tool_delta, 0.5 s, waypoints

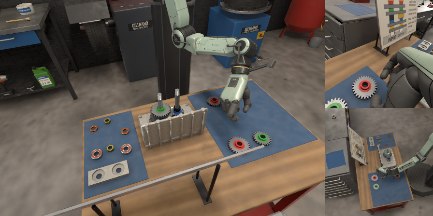R 280 554 492, 28 91 -29, -74 1 -67, 24, tips 22 26 129, 22 87 130, 8 52 89, -13 48 80. Base. Camera 666, -4 70 71, 100 6 0

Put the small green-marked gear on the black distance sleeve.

R550450598492500518501t500500500i500500500m500500500r500500500 B500500500
